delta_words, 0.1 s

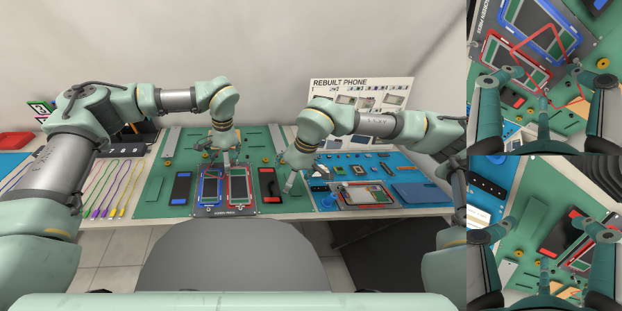R 195 448 300, 0 100 0, -100 0 -3, 99, tips 0 -58 147, 50 29 146, -50 29 147. L -30 431 358, 1 100 -7, -94 3 35, 74, tips 0 47 147, 36 -24 147, -37 -24 147. Base. Head 0 48. Camera 517, 0 75 67, 100 0 0

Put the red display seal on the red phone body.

R right 0 open 1t500500500i500500500m500500500 L right 43 down 1 near 42 tipnear 1 ccw 13 tipleft 3 close 15t500495500i499503500m501503500 B500500500
